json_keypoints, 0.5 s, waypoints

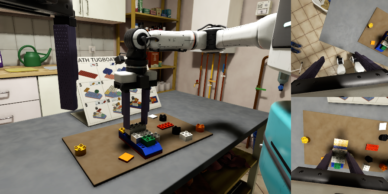R 440 -279 78, 0 0 -100, -58 -81 0, 57. L 429 99 234, 0 0 -100, 0 -100 0, 128. Base. Camera 236 251 318, 30 -92 -26, -95 -32 3
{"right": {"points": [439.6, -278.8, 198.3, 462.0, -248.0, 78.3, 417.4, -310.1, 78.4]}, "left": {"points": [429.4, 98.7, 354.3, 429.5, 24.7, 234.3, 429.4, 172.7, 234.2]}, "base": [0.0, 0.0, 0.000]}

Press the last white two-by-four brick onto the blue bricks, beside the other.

{"right": {"points": [435.9, -275.6, 188.5, 455.4, -248.8, 68.4, 416.6, -302.9, 68.5]}, "base": [-0.1, -0.1, 0.000]}
